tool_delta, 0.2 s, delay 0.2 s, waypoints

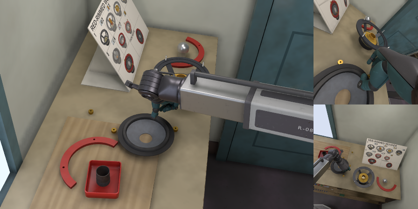R 77 988 981, -4 100 -5, 54 6 84, 16, tips 17 23 104, 17 73 105, 7 36 86, -9 31 78, -18 32 70. Base. Camera 1059, 5 70 72, 100 -7 0

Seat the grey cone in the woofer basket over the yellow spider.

R499500515500500500496t500502500i500497501m499500501r500500500l500500502 B500500500
